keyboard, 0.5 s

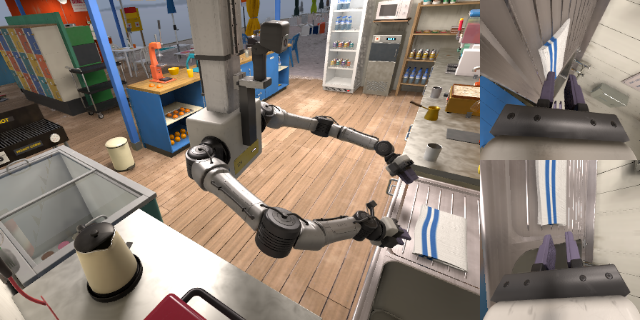R 499 717 599, 90 43 6, 44 -89 -12, 20. L 702 719 911, 37 44 -82, 30 -89 -34, 20. Base. Camera 1712, -4 53 85, 100 7 0

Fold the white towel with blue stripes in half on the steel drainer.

R> a6 r8 L> a3 r8 w4
